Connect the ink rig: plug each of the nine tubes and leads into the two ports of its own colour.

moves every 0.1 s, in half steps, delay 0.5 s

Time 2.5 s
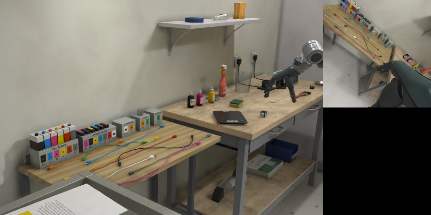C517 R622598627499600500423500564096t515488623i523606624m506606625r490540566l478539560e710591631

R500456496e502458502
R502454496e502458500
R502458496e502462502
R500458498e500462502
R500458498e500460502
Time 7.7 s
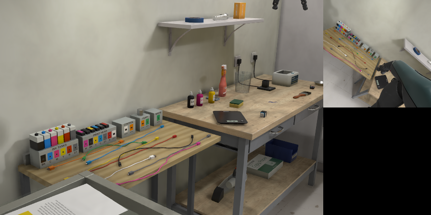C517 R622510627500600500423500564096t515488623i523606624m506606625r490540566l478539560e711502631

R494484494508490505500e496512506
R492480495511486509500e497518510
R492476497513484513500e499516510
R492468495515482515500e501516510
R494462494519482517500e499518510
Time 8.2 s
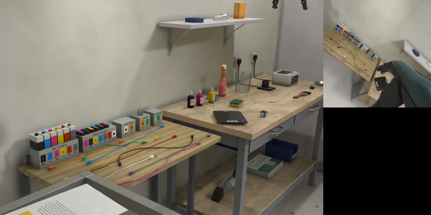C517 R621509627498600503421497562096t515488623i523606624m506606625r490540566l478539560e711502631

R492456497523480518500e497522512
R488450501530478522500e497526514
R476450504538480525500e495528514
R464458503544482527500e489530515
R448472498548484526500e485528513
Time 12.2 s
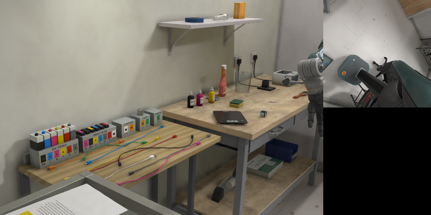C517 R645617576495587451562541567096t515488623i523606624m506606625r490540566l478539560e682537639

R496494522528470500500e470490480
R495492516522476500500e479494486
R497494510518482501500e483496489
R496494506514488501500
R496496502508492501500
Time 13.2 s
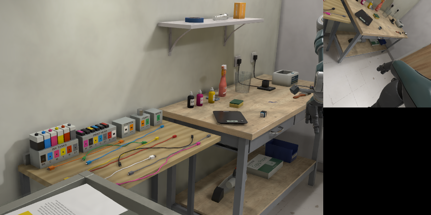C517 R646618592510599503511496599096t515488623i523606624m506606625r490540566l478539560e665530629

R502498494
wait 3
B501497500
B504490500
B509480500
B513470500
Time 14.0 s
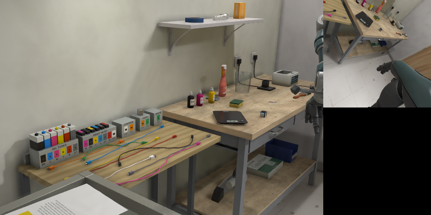C517 R646617592510599502512496599096t515488623i523606624m506606625r490540566l478539560e665529629

B516462500
R504500504500500500500 B518456500
R504500498 B520452500
B521451500
B521451500
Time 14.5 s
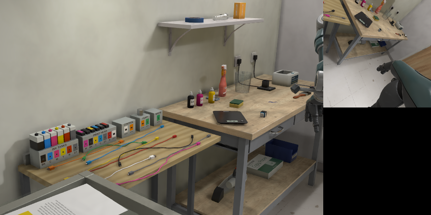C517 R648617601510599503512496599096t515488623i523606624m506606625r490540566l478539560e667529637

B520453500
B518457500
B515464500
B512472500
B508481500
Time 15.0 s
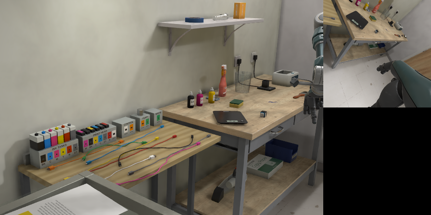C517 R656617626510599503512496599096t515488623i523606624m506606625r490540566l478539560e675530663

B504490500
B503497501
B506499503
B511498506
B518495510
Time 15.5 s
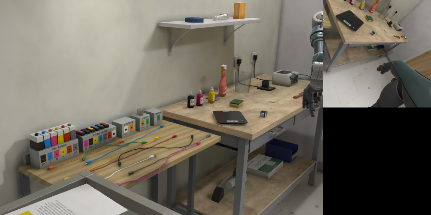C517 R662618645510599503511496599096t515488623i523606624m506606625r490540566l478539560e680530681

B524492513
B530490515
B534489517
B538489520
B542488522
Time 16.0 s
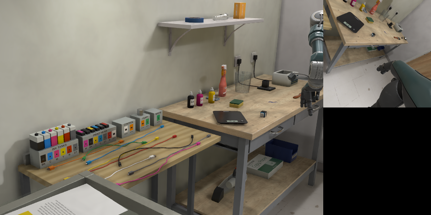C517 R658617647510599503510496599096t515488623i523606624m506606625r490540566l478539560e676530685

B546488524
B549487525
B551486526
B552485527
B553485528
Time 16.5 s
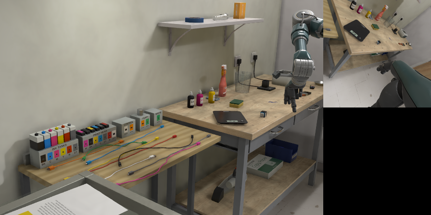C517 R642617660510599504503496600096t515488623i523606624m506606625r490540566l478539560e657530699

B554485529
B554485528
B553485528
B551486527
B549486526
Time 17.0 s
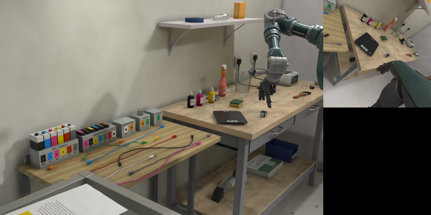C517 R617618676510599504493496600096t515488623i523606624m506606625r490540566l478539560e628530716

B546487524
B543488522
B539489520
B535490518
B530491516
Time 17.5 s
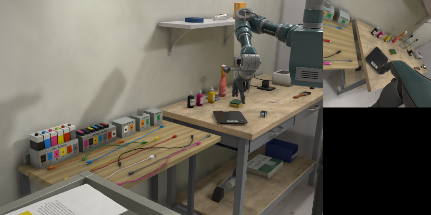C517 R589618690509599505483496598096t515488623i523606624m506606625r490540566l478539560e596530730

B525493513
B519494510
B513496507
B508498504
hold
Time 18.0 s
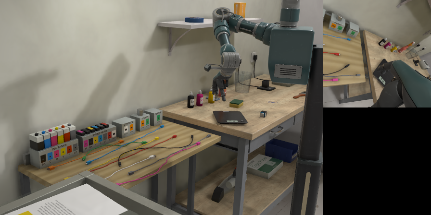C517 R568618697509599506476496597096t515488623i523606624m506606625r490540566l478539560e572530739

hold
hold
hold
hold
hold
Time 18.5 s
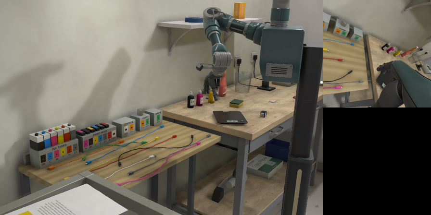C517 R562617700509599506473496596096t515488623i523606624m506606625r490540566l478539560e565530741

B503500501
B508500504
B515500507
B523500511
B530500514
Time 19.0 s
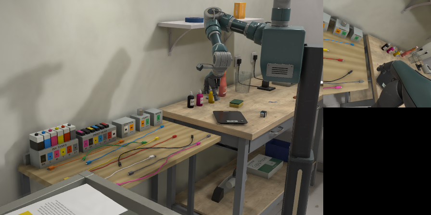C517 R562617700508599506473496596096t515488623i523606624m506606625r490540566l478539560e565530741

B535501516
B540501518
B544501521
B547501523
B549501524
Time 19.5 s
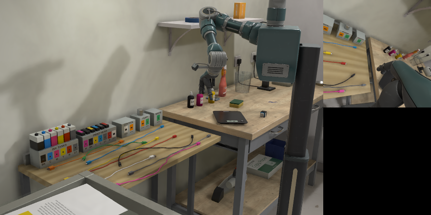C517 R552617700508599507470496595096t515488623i523606624m506606625r490540566l478539560e554530742

B552501524
B553501525
B552501525
B551501524
B549501523
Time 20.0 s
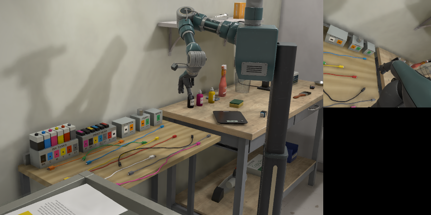C517 R525617700508599507463496593096t515488623i523606624m506606625r490540566l478539560e524530741

B546501522
B542501520
B538500518
B532500515
B526500513
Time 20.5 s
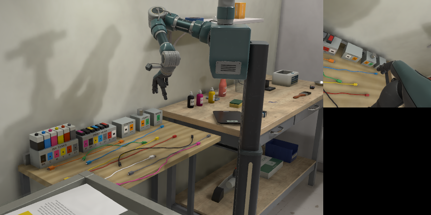C517 R494617697507599508455496589096t515488623i523606624m506606625r490540566l478539560e489530738

B520500509
B513500506
B506500503
hold
hold
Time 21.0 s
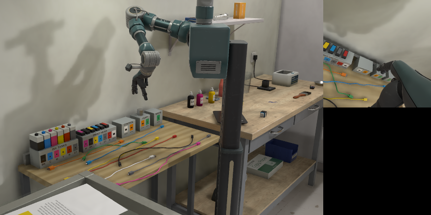C517 R472618693507599508449496586096t515488623i523606624m506606625r490540566l478539560e465530734

hold
hold
hold
B503503501
B509510504
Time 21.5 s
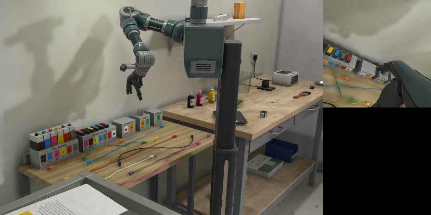C517 R469617692506599508448496585096t515488623i523606624m506606625r490540566l478539560e460530733

B518519507
B527527511
B534535514
B539541516
B543545517
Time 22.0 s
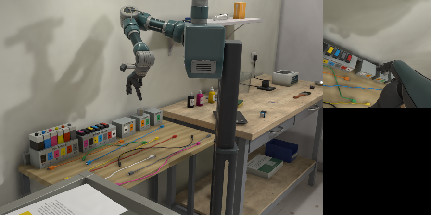C517 R467617690506599508448496585096t515488623i523606624m506606625r490540566l478539560e459530731

B545547518
B545548519
B543546518
B540543517
B536539515
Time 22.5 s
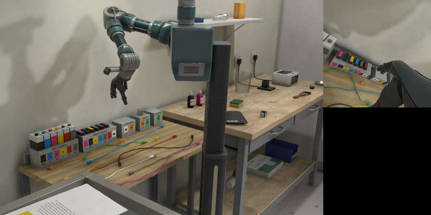C517 R447618667506599509443496582096t515488623i523606624m506606625r490540566l478539560e437530707

B531533513
B524525510
B516516507
B508508503
hold
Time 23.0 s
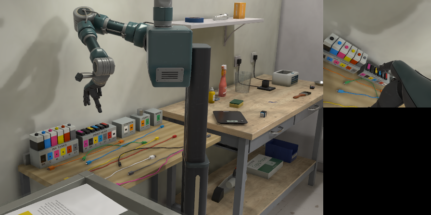C517 R422617634505599509438496578096t515488623i523606624m506606625r490540566l478539560e411530676

hold
hold
hold
hold
hold
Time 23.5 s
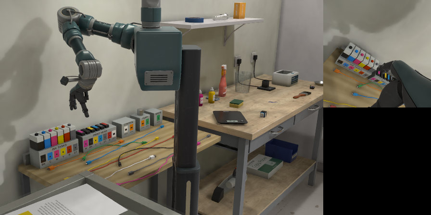C517 R417617625505599510436496577096t515488623i523606624m506606625r490540566l478539560e403530665

hold
hold
R504514504t500501500i500497501m500499500
R507528508498498502500t500506501i500490501m500493500
R507534510498498504500t500512501i500486501m500488500
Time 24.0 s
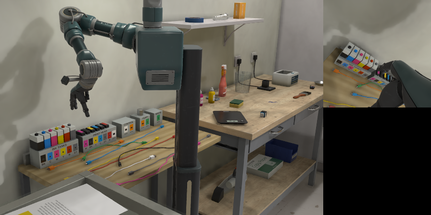C517 R417617626505599509436496577096t515488623i523606624m506606625r490540566l478539560e403530665

R507534512498498504500t500514501i500488500m500488500
R507536512498498504500t500512500i501489500m500488500
R505536512t500511500i501489500m500488500
R507534510498498502500t500513500i500489500m500488500
R507534510496498504500t500513500i500489500m500488500
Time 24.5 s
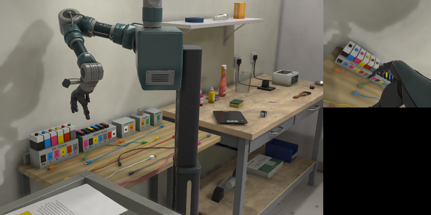C517 R418622627504600508436496577088t515494624i523595626m506599625r490540566l478539560e402533665

R507534512t500511500i500488500m500488500
R505534512498498504500t500509500i500487500m500488500
R505536512t500509500i500494500m500489500
R507536512498498502500t500508500i500495500m500495500
R507534512498498502500t500504500m500496500
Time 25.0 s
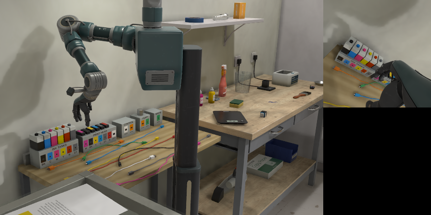C517 R419632631501600506434496575049t515515625i524577626m506580625r490540566l478539560e401540666

R507534512498498504500t500500499m500499500
R507534512498498504500t500505499i499497499m500496499r500500499l501500499
R507534510t500502500i500500499m500499500r499500500l501500500
R507534510496500502500i500501500r499500500
R507536512496498504500r500500501e507536516
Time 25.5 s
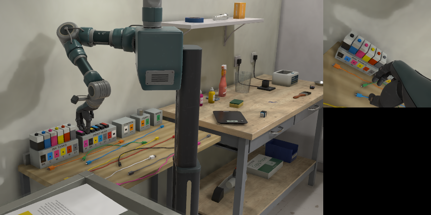C517 R419642634499600504433496574023t515527625i524565626m506566625r490540566l478539560e401548667

R505534512e510540525
R507534514498498502500e512538523
R507534512498498504500
R507536512498498504500r500500499
R505534510498498502500e514534521
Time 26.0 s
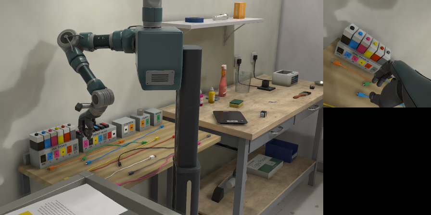C517 R420651637495600502432496573020t515529624i524565625m506564625r490540566l479539560e402556668

R505534512498498502500e519538535
R507534514496498504500e516534525
R507536512e511526511
R504536506498500502500e508524505
R504536504498498502500e511526507
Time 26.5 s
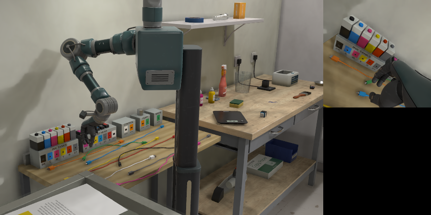C517 R421661641493600500431495572020t515529624i524565625m506564625r490540566l479539560e404565673

R504534504e511526507
R502528502
R502516500500500502500
hold
hold
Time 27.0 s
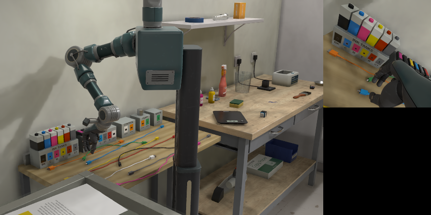C517 R422671643491600497430496571020t515529624i524565625m506564625r490540566l479539560e408574676

hold
hold
R500506496m500501500
R498514494498502500500
R499516492e506512506
R500514494e511516509
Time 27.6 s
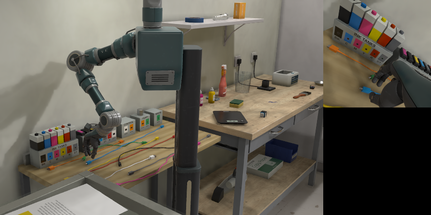C517 R422675644490599497430495571020t515529624i524565625m506564625r490540566l479539560e409577676

R500516496e513518515
R500518498e513518513
R502520500
R502518498
R504512498
Rt500499500
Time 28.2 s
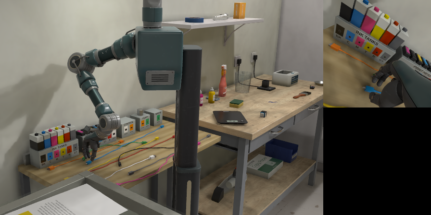C517 R421678643490599496430496572021t515529624i524565625m506565625r490540566l479539560e411580677

hold
hold
R502506498t500503501i500495500m500495500
R502504498
Rt500504500i500494500m500495500
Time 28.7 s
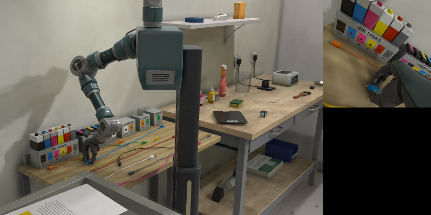C517 R421682643490599496431495572020t515530624i524565625m506566625r490540566l479539560e412583677

R502502500t500505500i500494500m500495500
Rt500506500i500494500m500495500
Ri500494500m500495500
Rt500506499i500494499m500495500
Rt501510497i499496498m500497498l500500499
R502492500t502522492i497492496m500493496r500500497l500500498
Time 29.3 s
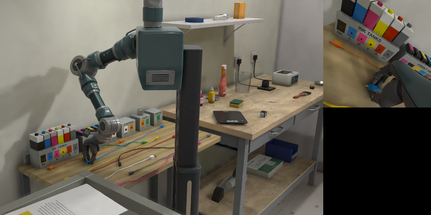C517 R422682642490599496430496572013t515532625i524559626m506560625r490540566l479539560e412583678

R502480500t504532486i496488494m499489493l501500497
R502472498t504532486i496485493m499487493r500500497
R502472498t504528488i497486494m499488494r500500497l501500497
R504482498t503522492i498488496m499491496r500500497
Rr500500497l500500498
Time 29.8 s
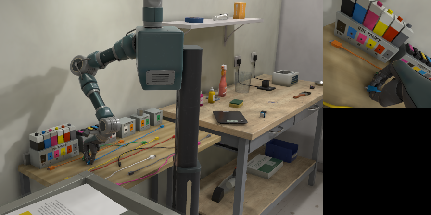C517 R421681643490599496430496572007t515533625i524554626m506556625r490540566l479539559e412582678

Ri498487495r500500497l500500498
Rt503523491m500490495l500501498
hold
Rr500501498l500501498
hold
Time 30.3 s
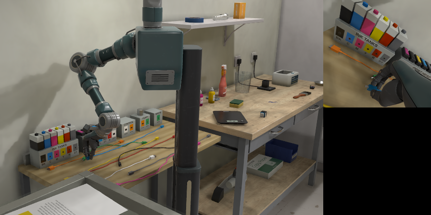C517 R422676643490599496430496572005t515536624i523555626m506556625r490540560l479539555e411579679

R500494496500504500500
R495488492500506500500r499501499l500501499
R489482483500514500500
R480480473500526500500
R471478464500538500500r500502500
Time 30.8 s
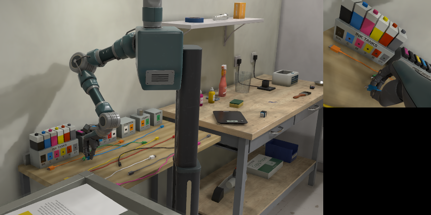C517 R422676643490599496431496572005t514536625i524555626m506556625r490540557l479540552e411579679

R463478455500546500500
R460480447500552500500t503524491
R458484445500556500500t503527489i496486494m499488494r500501499
R458490445500556500500t504530487i496484493m499487493
R456492447500556500500t504531486m499486493
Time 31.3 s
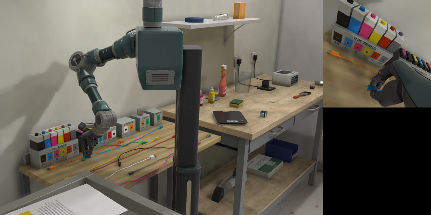C517 R418672639490599498442496581005t514536625i524555626m506556625r490541556l478541551e410579677

R456494447500556500500e490502445
R458496447500556500500e487496439
R462494451500556502500m497485492e487490439
R469496458500556500500e492492450
R484494471498556500500
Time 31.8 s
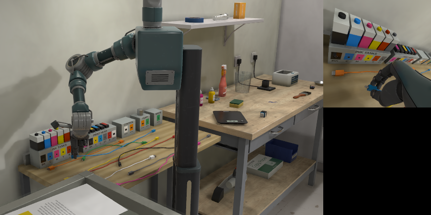C517 R406668625490599503488496599004t514536625i525554626m507556625r490543556l478541551e409583666

R501496488498554500500
R518498505500548500500
R529498514500540500500
R531500516500530500500
R523500512500520500500
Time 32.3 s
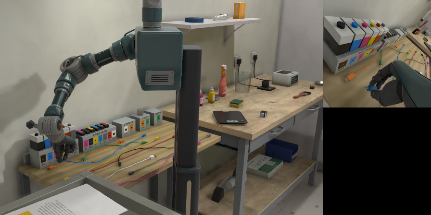C517 R396667613493599508540495592004t514536624i526554626m506557625r490543556l478541551e406582653

R512500505500510500500
R506498500
hold
hold
R502500500
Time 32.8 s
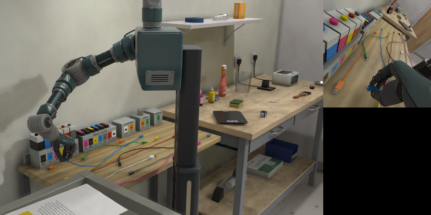C517 R401667616496599510571496570004t514536624i526554626m506556625r490543556l478541551e408584659

hold
R502500500
R502500502
hold
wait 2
R494502504500502500500
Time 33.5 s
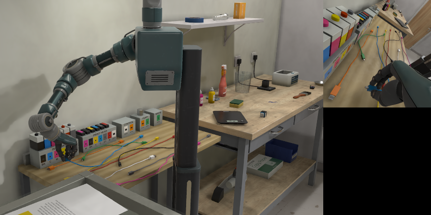C517 R402667616496599510573496569004t514536624i526554626m506556625r490543556l478541551e408585660

R483504513
R472508524498502498500
R466512531498502498500
R466514531500502498500
R470514526
R477512520
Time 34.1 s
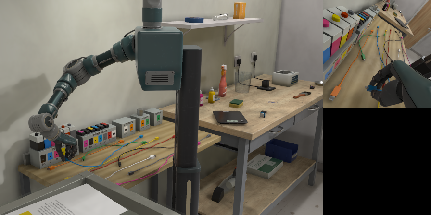C517 R401667617497599510573495568004t514536624i526554626m506556625r490543556l478541551e408584660

R487508513
hold
R500500500
hold
hold
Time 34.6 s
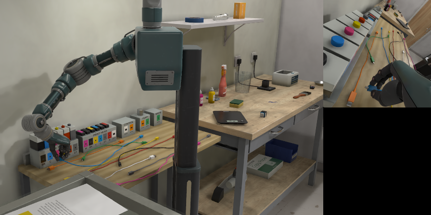C517 R392671625499600510574495567004t514536624i526554626m506556625r490543556l478541551e409584662

hold
hold
R504498498
R504498496
hold
R502498498
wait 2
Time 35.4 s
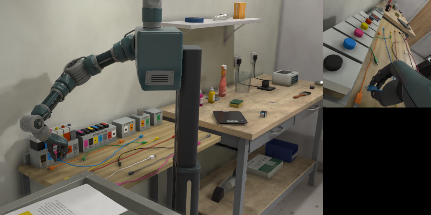C517 R391672626498600510574495567004t514536624i526554626m506556625r490543556l478541551e409585662

R498500502498506500500
R494500506498510500500
R489502511500516500500
R487504513500518498500
R489504511498516498500
R491502509498512500500
